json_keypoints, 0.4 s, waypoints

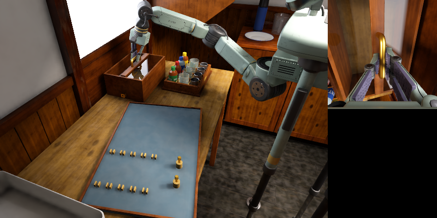R 867 95 164, 26 6 -96, 94 20 27, 11. Base. Camera 120 952 665, 45 -67 -59, -83 -55 -1
{"arm": {"points": [835.4, 87.9, 279.9, 852.1, 91.9, 160.1, 881.1, 98.1, 168.3]}, "base": [0.0, 0.0, 0.000]}

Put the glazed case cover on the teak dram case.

{"arm": {"points": [769.5, 28.4, 412.8, 791.9, 33.5, 294.6, 811.1, 37.6, 300.1]}, "base": [0.1, -0.1, 0.000]}
